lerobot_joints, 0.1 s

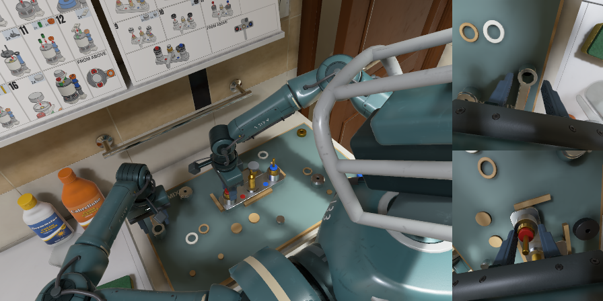R joints 109 -10 -127 73 -57 60 162, 458 78 909, 0 0 -100, 100 -7 0, 37. L joints 85 57 -94 96 -94 82 36, 479 304 904, 0 0 -100, 7 100 0, 50. Torso joints 396. Base. Camera -57 310 1661, 63 -29 -72, -50 -86 -9
{"right_j1.pos": 108.7, "right_j2.pos": -9.7, "right_j3.pos": -127.0, "right_j4.pos": 73.4, "right_j5.pos": -56.8, "right_j6.pos": 60.2, "right_j7.pos": 161.5, "right_grip.pos": 33, "left_j1.pos": 85.0, "left_j2.pos": 56.7, "left_j3.pos": -93.7, "left_j4.pos": 95.8, "left_j5.pos": -93.8, "left_j6.pos": 82.4, "left_j7.pos": 35.7, "left_grip.pos": 45, "t1.pos": 396.0, "forward.pos": 0.0, "left.pos": 0.0, "turn_left.pos": 0.0}

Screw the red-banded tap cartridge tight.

{"right_j1.pos": 108.6, "right_j2.pos": -10.0, "right_j3.pos": -126.9, "right_j4.pos": 73.3, "right_j5.pos": -57.2, "right_j6.pos": 60.5, "right_j7.pos": 160.0, "right_grip.pos": 33, "left_j1.pos": 85.0, "left_j2.pos": 56.7, "left_j3.pos": -93.7, "left_j4.pos": 95.8, "left_j5.pos": -93.8, "left_j6.pos": 82.4, "left_j7.pos": 35.7, "left_grip.pos": 45, "t1.pos": 396.0, "forward.pos": 0.1, "left.pos": 0.2, "turn_left.pos": 0.0}
